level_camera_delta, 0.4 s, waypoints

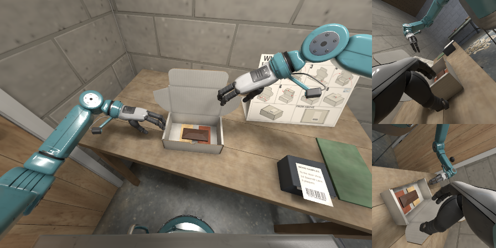R 162 298 338, -11 93 34, -98 -5 -17, 67, tips 15 6 124, 21 88 126, 4 88 126. L -130 430 316, 47 88 -1, -88 47 2, 72, tips 15 -3 125, 21 -90 126, 4 -90 126. Base. Head 0 52. Camera 520, 0 78 62, 100 0 0

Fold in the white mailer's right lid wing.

R515486501506468495501t500500500i500500500m500500500 L500534499500500500499t500499500i500500500m500500500 B500500500 E501500
